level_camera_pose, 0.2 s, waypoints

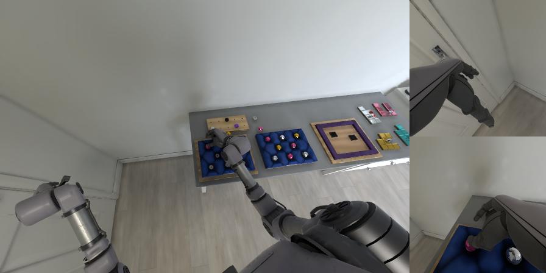R 22 734 348, -60 80 -2, -9 -4 100, 23, tips 16 20 124, 23 72 126, 5 44 74, -11 40 66, -27 38 59. L -581 634 69, -5 99 14, 97 9 -24, 96, tips 15 12 123, 26 -105 124, 5 -106 125, -16 -106 122, -40 -102 103. Base. Camera 802, 0 89 45, 100 0 0
R506684337440580498491496600023t500500500i500500500m500500500r500500500l500500500 L355658267495599514597509476096t500500500i500500500m500500500r500500500l500500500 B500500500

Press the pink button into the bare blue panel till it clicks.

R506686337440580498491496600023t498501500
